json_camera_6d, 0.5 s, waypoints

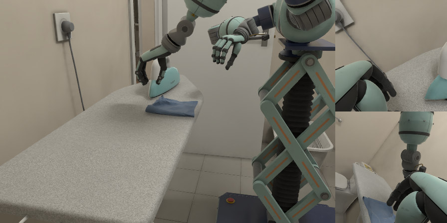R 209 -177 1089, -35 93 -5, -60 -27 -76, 36, tips 15 21 125, 21 73 126, 4 72 126, -13 73 122. L -53 -107 1019, -5 88 47, 98 14 -15, 26, tips 15 -26 124, 21 -67 125, 4 -67 125, -13 -68 122. Camera 1214, 0 -94 -34
{"right": {"position": [0.209, -0.177, 1.089], "rotation": [0.721, 0.235, -0.652, -0.597, -0.267, -0.757], "gripper": 0.036, "thumb": [0.015, 0.021, 0.125], "index": [0.021, 0.073, 0.126], "middle": [0.004, 0.072, 0.126], "ring": [-0.013, 0.073, 0.122]}, "left": {"position": [-0.053, -0.107, 1.019], "rotation": [0.199, -0.453, 0.869, 0.979, 0.139, -0.151], "gripper": 0.026, "thumb": [0.015, -0.026, 0.124], "index": [0.021, -0.067, 0.125], "middle": [0.004, -0.067, 0.125], "ring": [-0.013, -0.068, 0.122]}}

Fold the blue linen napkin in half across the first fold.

{"right": {"position": [0.212, -0.181, 1.087], "rotation": [0.721, 0.235, -0.652, -0.600, -0.261, -0.757], "gripper": 0.037, "thumb": [0.015, 0.021, 0.125], "index": [0.021, 0.074, 0.126], "middle": [0.004, 0.072, 0.126], "ring": [-0.013, 0.073, 0.122]}, "left": {"position": [-0.053, -0.107, 1.019], "rotation": [0.199, -0.452, 0.869, 0.979, 0.139, -0.151], "gripper": 0.027, "thumb": [0.015, -0.026, 0.124], "index": [0.021, -0.067, 0.125], "middle": [0.004, -0.067, 0.126], "ring": [-0.013, -0.068, 0.122]}}
